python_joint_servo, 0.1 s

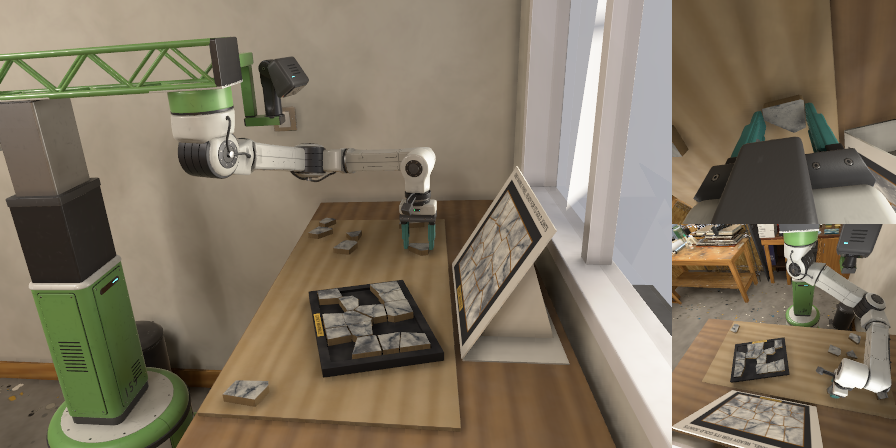R joints -68 73 85 84 -73 -93 -97, 809 205 32, 0 0 -100, 99 -14 0, 59. Torso joints 435. Base. Camera 809 -1149 605, -16 92 -35, 99 14 -7
arm.servo_j([-1.188, 1.279, 1.489, 1.464, -1.271, -1.616, -1.690])
arm.gripper.move(0.059)
torso.move(0.435)
base.move(0.000, 0.000, 0.000)

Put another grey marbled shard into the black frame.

arm.servo_j([-1.188, 1.278, 1.489, 1.463, -1.270, -1.615, -1.689])
arm.gripper.move(0.022)
